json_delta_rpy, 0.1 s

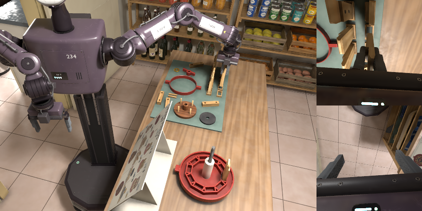R 321 -34 1097, 0 0 -100, 0 100 0, 110. L -182 756 989, 0 0 -100, 34 94 0, 15. Base. Camera 979 338 1856, -72 3 -70, 3 100 2

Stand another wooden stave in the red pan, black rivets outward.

{"left": {"position": {"x": 18.7, "y": -4.8, "z": 9.9}, "rotation": {"roll": 0.0, "pitch": -0.2, "yaw": -3.9}, "grip": 0.00}}
